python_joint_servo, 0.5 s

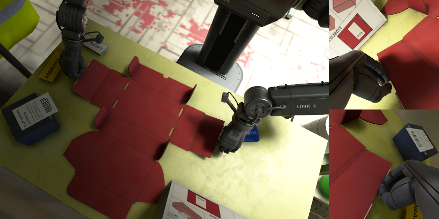R joints 102 63 -119 87 85 -44 23, 576 -380 31, -12 -1 -99, 99 8 -12, 0, tips 14 43 97, 17 48 103, 3 50 102, -10 56 102, -23 58 92. L joints 106 42 -122 111 61 -59 85, 530 164 31, -12 -1 -99, -99 -9 12, 3, tips 13 -35 101, 17 -49 104, 3 -52 104, -10 -56 102, -23 -58 92. Torso joints 582. Base. Camera 786 29 730, -33 -11 -94, -51 86 8
right.servo_j([1.786, 1.105, -2.072, 1.520, 1.479, -0.775, 0.402])
right.gripper.move(0.000)
right.move_thumb(0.014, 0.043, 0.097)
right.move_index(0.017, 0.048, 0.103)
right.move_middle(0.003, 0.050, 0.102)
right.move_ring(-0.010, 0.056, 0.102)
right.move_little(-0.023, 0.058, 0.092)
left.servo_j([1.851, 0.737, -2.133, 1.929, 1.066, -1.031, 1.477])
left.gripper.move(0.003)
left.move_thumb(0.013, -0.035, 0.101)
left.move_index(0.017, -0.049, 0.104)
left.move_middle(0.003, -0.052, 0.104)
left.move_ring(-0.010, -0.056, 0.102)
left.move_little(-0.023, -0.058, 0.092)
torso.move(0.582)
base.move(0.000, 0.000, 0.000)

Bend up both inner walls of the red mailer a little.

right.servo_j([1.826, 1.100, -2.051, 1.566, 1.466, -0.836, 0.448])
right.gripper.move(0.022)
right.move_thumb(0.013, 0.023, 0.104)
right.move_index(0.019, 0.060, 0.106)
right.move_middle(0.003, 0.055, 0.105)
left.servo_j([1.880, 0.701, -2.095, 1.922, 1.127, -1.071, 1.466])
left.gripper.move(0.022)
left.move_thumb(0.012, -0.023, 0.105)
left.move_index(0.018, -0.060, 0.106)
left.move_middle(0.003, -0.055, 0.105)
